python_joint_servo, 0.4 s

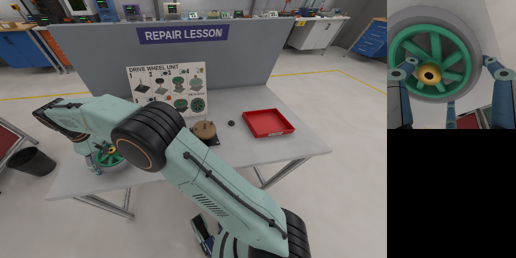R joints -40 41 58 -7 73 -59, 476 397 49, -1 0 -100, -18 98 0, 121, tips 0 -71 148, 57 33 148, -60 33 148. Torso joints 158. Base. Camera 52 175 556, 59 -30 -75, -45 -89 0
arm.servo_j([-0.695, 0.712, 1.008, -0.129, 1.280, -1.023])
arm.gripper.move(0.121)
arm.move_thumb(0.000, -0.071, 0.148)
arm.move_index(0.057, 0.033, 0.148)
arm.move_middle(-0.060, 0.033, 0.148)
torso.move(0.158)
base.move(0.000, 0.000, 0.000)

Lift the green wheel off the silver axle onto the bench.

arm.servo_j([-0.707, 0.766, 0.974, -0.130, 1.256, -1.037])
arm.gripper.move(0.106)
arm.move_thumb(0.000, -0.042, 0.149)
arm.move_index(0.024, 0.011, 0.146)
arm.move_middle(-0.025, 0.007, 0.146)
